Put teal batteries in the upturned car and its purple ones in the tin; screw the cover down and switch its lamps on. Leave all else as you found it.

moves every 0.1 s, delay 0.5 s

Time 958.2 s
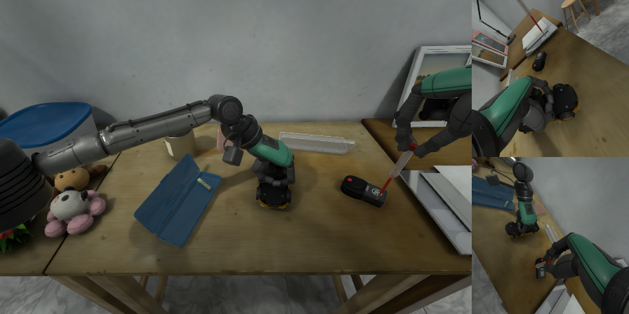C542 R563547308501600501455499590003t514538625i523555625m506556625r490543556l478542551e624534228 L519594330500600500400500503000t514458606i523449607m506456571r490459564l478460557e423545292 E505525

Lt505500500i496501500
Lt502495499i499505499
Lt500492498i501508498
Li501508498
Lt499496499
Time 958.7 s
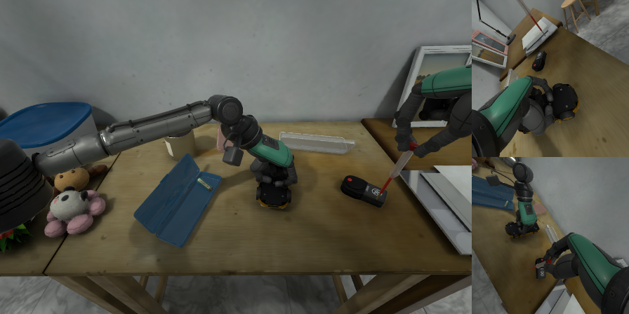C542 R563547308501600501455499590003t514538625i523555625m506556625r490543556l478542551e624534228 L520595330500600500400500503000t514464606i522442607m506456571r490459564l478460557e423545292 E505525

hold
Rt501512496m500496498 Lt498496499
Li501505498
Lt498495498i502505498
hold
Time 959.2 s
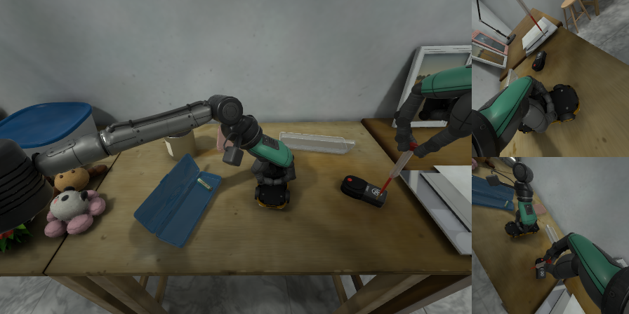C542 R563547308501600501455499590003t514538625i523555625m506556625r490543556l478542551e624534228 L520595330500600500400500503000t519460605i519446607m506456571r490459564l478459557e423545292 E505525

Lt498495498i502505497
hold
Lt498502501i502499501
Lt496504501i503496501
Lt495505501i504495501
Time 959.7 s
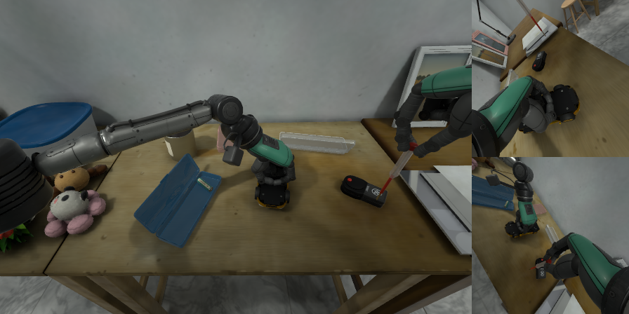C542 R563547308501600501455499590003t514538624i523555625m506556625r490543556l478542551e624534228 L520594330500600500400500503000t517459605i520448607m506456571r490459564l478460557e423545292 E505525

Lt497505500i501496500
Lt502504500i498496500
Lt506503500i494497500
Lt508502500i494498500
Lt505500500i496500500
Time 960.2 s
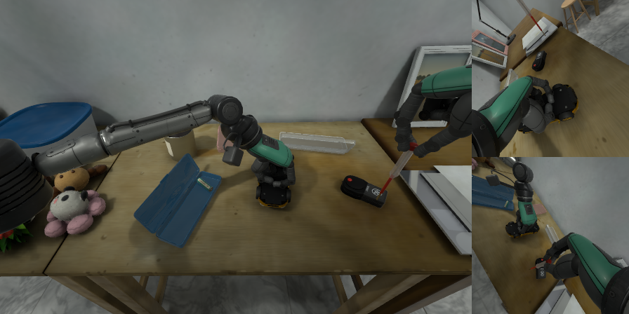C542 R563547308501600501455499590003t514538624i523555625m506556625r490543556l478542551e624534228 L519595330500600500400500503000t513460606i524446608m506456571r490459564l478460557e422545292 E505525

Lt502497499i499504499
Lt501493498i501507498
Lt500492498i501508498
Lt499494499
hold
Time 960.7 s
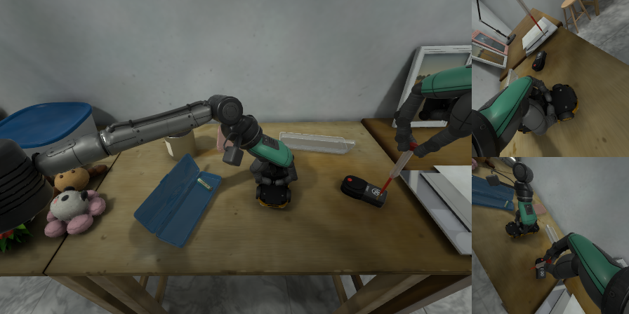C542 R563547308501600501455499590003t514538624i523555625m506556625r490543556l478542551e624534228 L520595330500600500400500503001t518465606i519441608m506456571r490459564l478459557e423545292 E505525

hold
hold
hold
Lt499498499
Li501504498
hold
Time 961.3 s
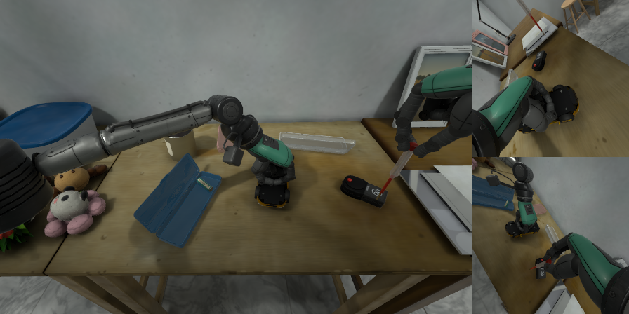C542 R563547308501600501455499590003t514538624i523555625m506556625r490543556l478542551e624534228 L520595330500600500400500503000t518459605i519447607m506456571r490459564l478459557e423545292 E505525

hold
Lt499504500i500497500
Lt499506500i500494500
hold
Lt501503500i500496500
Li499498500
Lt502501500
Li499501500
Lt501498500i500503500
Lt501494499i501506499
Lt500492498i501508498
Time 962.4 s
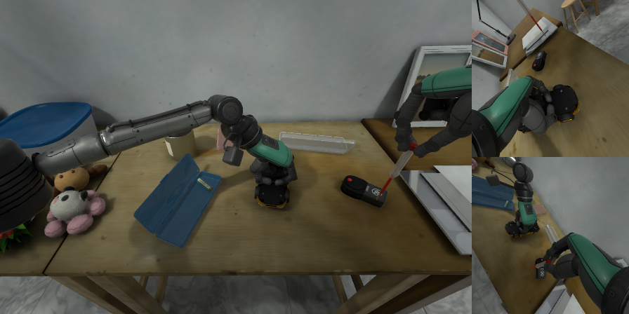C542 R563547308501600501455499590003t514538624i523555625m506556625r490543556l478542551e624534228 L519595330500600500400500503001t518465605i519442607m506456571r490459564l478459557e423545292 E505525

Lt499494499i501507498
hold
hold
Lt499497499
hold
Rt502512496
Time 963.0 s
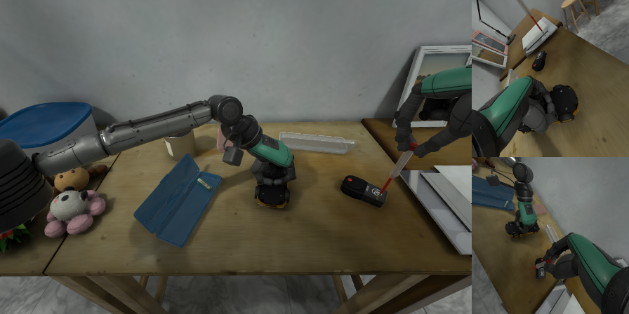C542 R563547308501600501455499590003t514538624i523555625m506556625r490543556l478542551e624534228 L520595330500600500400500503000t520460604i519447606m506456571r490459564l478459557e423545292 E505525

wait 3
Lt500498499i500503499
Lt500501499i500499499
Lt500505500i500495500
Lt500506501i500494501
Li500495501
Lt499502500
Li501499500
Lt498500500i501500500
Lt500500501i499500500
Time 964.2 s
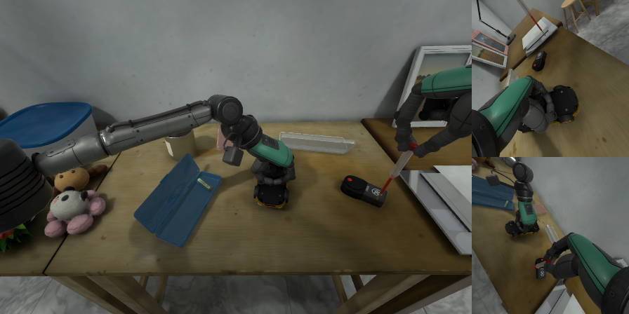C542 R563547308501600501455499590003t514538624i523555625m506556625r490543556l478542551e624534228 L519595330500600500400500503000t519461605i519446607m506456571r490459564l478460557e423545292 E505525

Lt500501501m500500503r500500501l500501501
Lr500500502
L500498500
L500491500m500500501l501500501
L500482500
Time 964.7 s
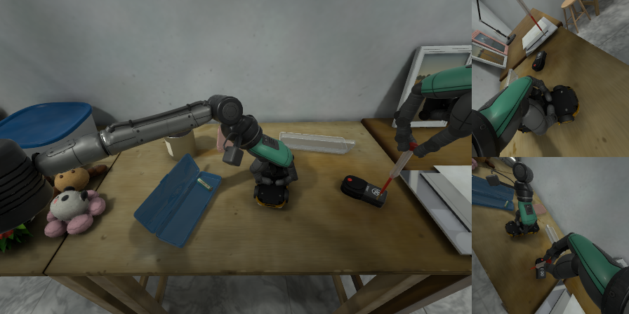C542 R563547308501600501455499590003t514538624i523555625m506556625r490543556l478542551e624534228 L520595330500600500400500503001t517465606i520441608m506456571r490459564l478460557e423545292 E505525

L500478504501499495500
L500479510501499490500l500501501
Rt502512496m500496499 L499484516500499485500
L499488519500499483500e492512495
L498491520500499482500e492515494
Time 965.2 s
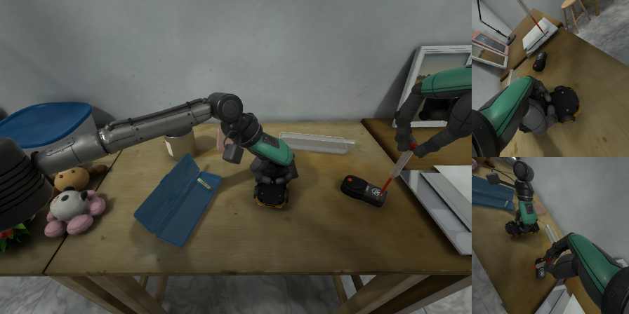C542 R563547308501600501455499590003t514538624i523555625m506556625r490543556l478542551e624534228 L520593330500600500400500503002t518466606i518441608m506456574r490459566l479460559e423545292 E505525

L499492520500499481500e495517494
L499492520500498481500
L499492520501498482500
L499495513501499488500
hold
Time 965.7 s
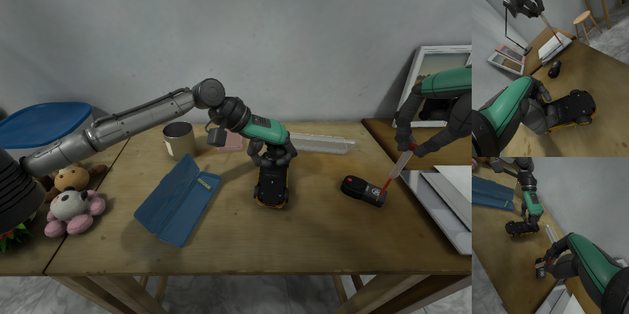C542 R563547308501600501455499590003t514538624i523555625m506556625r490543556l478542551e624534228 L520584336521598500402521501002t517466606i518441608m506456574r490459566l479461560e420547291 E505525

L501499500500500499500
hold
hold
Lt503499501i499497502
Lt521488502i498484509m499499513r499500502
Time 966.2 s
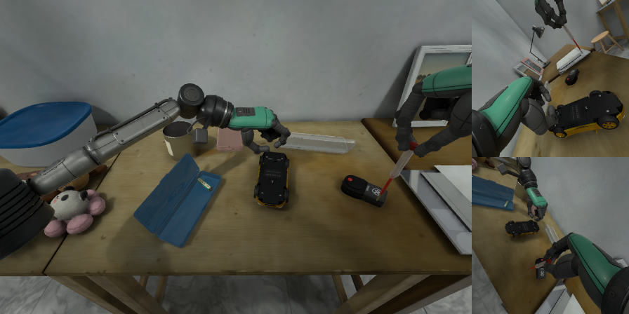C542 R563547308501600501455499590003t514538624i523555625m506556625r490543556l478542551e624534228 L521580345546589501411546499002t517466606i518441608m506456574r490459566l479461560e419555288 E505525

Lt539473496i498454510m498477542r498494531l500500511
Lt542458483i505433496m496427546r495455554l493480539
Lt523450471i506442483m499398512r489410535l483439538
Lt499456471i508470484r493409499l478421510
Lt490474481i506490492m502466481r500449481l488440485
Lt495490490i503497497m501491492r502485489l498483491
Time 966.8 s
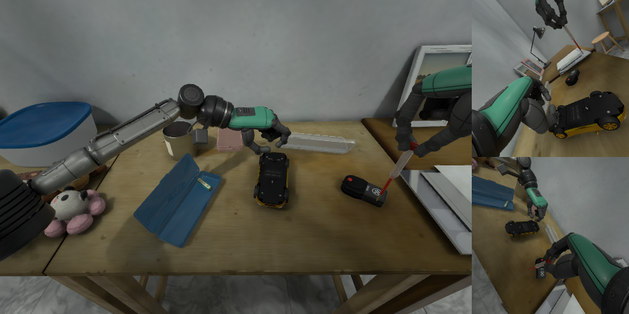C542 R563547308501600501455499590003t514538624i523555625m506556625r490543556l478542551e624534228 L521580345547588501412547499002t525463608i517435612m506457578r490459567l479461560e419555288 E505525

Lt498505504i496516513m499513509r502500500l501498499
Lt494520512i491549526m499564518r503540517l503519511
Lt483534514i493578521m501597488r506585501l510553509
Lt472543503i497570507m503580459r506586464l516573480
Lt471538494i500540497m503536458r504549449l513553459
